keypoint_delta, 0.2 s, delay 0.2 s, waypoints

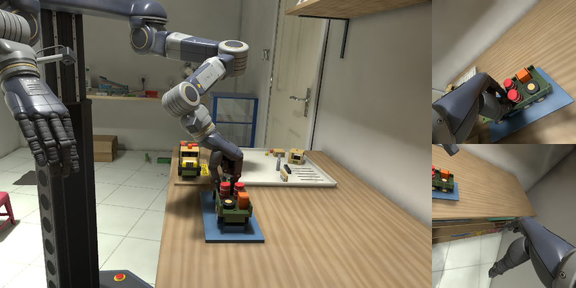R -271 185 518, 0 100 0, 80 0 -60, 96, tips 15 -12 123, 21 106 124, 4 106 125, -13 107 122, -28 104 102. L 43 307 731, 2 100 0, -100 2 -9, 3, tips 15 -33 124, 16 -57 125, 7 -45 63, -10 -42 56, -22 -42 50. Base. Camera 387, 2 27 96, 100 -6 0

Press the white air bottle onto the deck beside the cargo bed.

R500500500500500500500500500 L501495499492500500504501502t500505500i498495500r500500500l501501500 B500500500
